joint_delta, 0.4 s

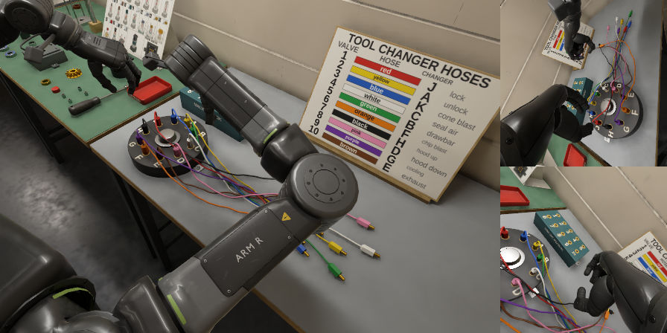R joints 99 24 -75 98 62 -90 62, 539 -37 183, 0 0 -100, 99 14 0, 14, tips 17 26 107, 17 68 108, 6 43 74, -10 40 66, -22 39 60. L joints 105 59 -74 110 96 -72 -6, 477 197 224, 18 9 -98, -54 84 -3, 27, tips 15 -26 124, 24 -68 126, 6 -67 125, -10 -40 66, -21 -39 60. Torso joints 248. Base. Camera 53 -390 645, 60 33 -73, 49 -87 0

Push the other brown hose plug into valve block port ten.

R408472589476435450448499t500501499i500500500m500500500r500500500l501500500 L371465631479450439491499t500500500i500499499m500500500r500500500l499500500 T543 B500500500
